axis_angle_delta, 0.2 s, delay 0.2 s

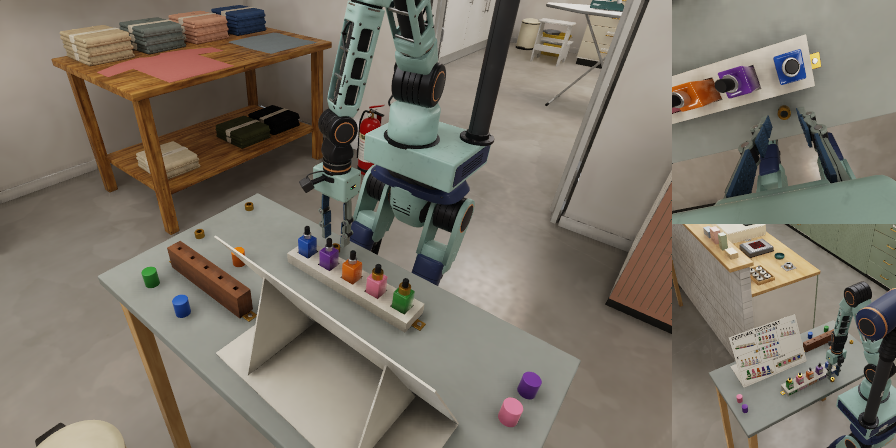R 327 -9 56, 0 1 -100, 1 -100 -1, 46. Base. Camera 994 540 701, -63 -52 -58, -65 76 2

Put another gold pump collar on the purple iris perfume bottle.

position: 0.0 0.0 -0.9; rotation: 0.03 -0.95 -0.31 0.1
